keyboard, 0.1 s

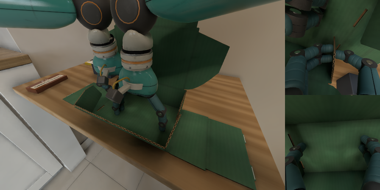R -10 223 214, 1 100 1, -88 0 48, 119, tips 0 -69 145, 12 68 146, -12 68 146. L -87 212 323, 3 97 25, -100 1 7, 0, tips 0 9 129, 12 -5 131, -12 -6 130. Base. Head 12 35. Camera 240, 0 57 82, 100 0 0

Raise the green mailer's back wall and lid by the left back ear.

R> x4 index 0 -1 1
